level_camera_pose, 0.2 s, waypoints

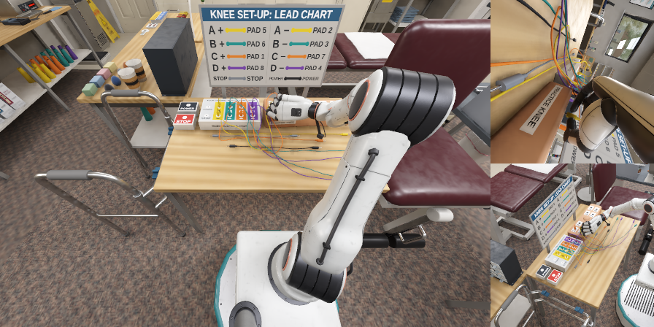R 152 529 718, -25 34 91, -97 -1 -26, 5, tips 23 48 155, 27 85 157, 9 64 93, -14 61 80, -32 59 73. Base. Head 0 54. Camera 625, 0 81 58, 100 0 0
R538632429475534591403499474005t500500500i500500500m500500500r500500500l500500500 B500500500 E500500

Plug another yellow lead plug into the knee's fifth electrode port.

Rt500499500i499501499m499498510r500496509l502497507 E497498
